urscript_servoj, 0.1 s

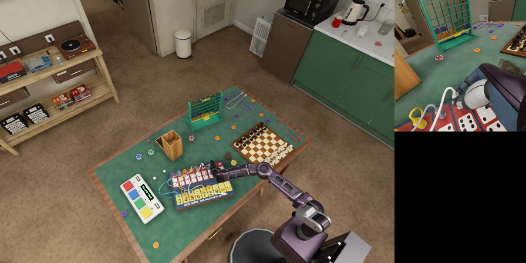R joints 87 6 -108 62 39 -66 163, 708 2 87, 65 39 -65, 41 -90 -12, 1, tips 10 29 105, 13 48 106, 5 38 53, -8 36 47, -19 35 43. Torso joints 545. Base. Camera 201 506 1472, 44 -39 -81, -66 -75 0
servoj([1.5258, 0.1127, -1.8886, 1.0886, 0.6864, -1.1480, 2.8451])
rq_move(251)
set_thumb([0.010, 0.029, 0.105])
set_index([0.013, 0.048, 0.106])
set_middle([0.005, 0.038, 0.053])
set_ring([-0.008, 0.036, 0.047])
set_little([-0.019, 0.035, 0.043])
set_torso([0.545])
set_base([0.000, 0.000, 0.0000])

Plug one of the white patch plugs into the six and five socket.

servoj([1.5247, 0.1158, -1.8876, 1.0916, 0.6801, -1.1480, 2.8481])
rq_move(255)
set_thumb([0.013, 0.039, 0.102])
set_index([0.015, 0.038, 0.103])
set_middle([0.005, 0.038, 0.054])
set_ring([-0.008, 0.036, 0.048])
set_little([-0.018, 0.035, 0.044])
set_base([0.000, 0.000, -0.0006])
